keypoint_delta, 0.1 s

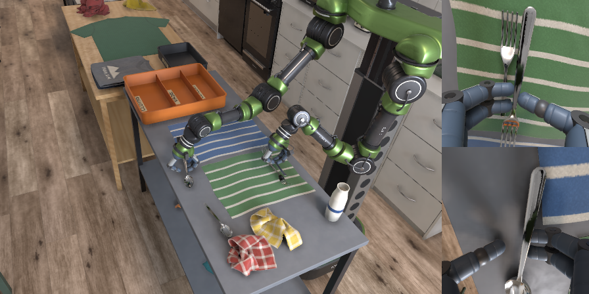R -100 1081 1084, 0 100 0, 92 0 40, 23, tips 0 -21 130, 12 20 131, -12 20 131. L 279 1023 1091, -1 100 -1, -89 -1 -45, 4, tips 0 11 128, 12 -10 130, -12 -10 130. Base. Camera 1083, 4 65 76, 100 -5 0

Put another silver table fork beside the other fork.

R500498500504501501496501498t500500500i500499500m500499500 L517510508505500502497500498t500498499i500501499m500502499 B500500500
